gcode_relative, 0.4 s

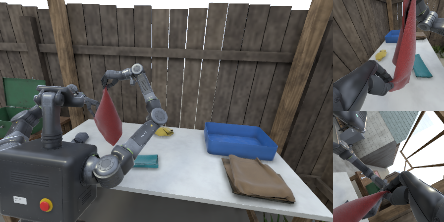R 484 -9 445, 15 65 -75, -45 72 53, 0, tips 15 41 125, 21 52 126, 5 50 126, -12 47 121, -28 49 109. L 528 109 234, -35 -33 -88, -56 82 -9, 0, tips 15 -38 125, 19 -55 127, 4 -52 127, -13 -47 121, -28 -49 109. Base. Camera -361 -491 641, 93 12 -35, 14 -99 4

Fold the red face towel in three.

T1 G91 G1 X0.0 Y0.0 Z0.0 A0.0 B0.0 C0.0 S0.2
T2 G91 G1 X0.1 Y1.4 Z-0.3 A0.0 B0.0 C0.0 S14.7
T2 M100 (thumb) -3.9 43.3 13.5
T2 M100 (index) 1.1 -37.0 8.9
T2 M100 (middle) -0.8 -32.4 6.4
T2 M100 (ring) -1.2 -22.9 1.4
T2 M100 (little) -2.2 -25.4 2.3
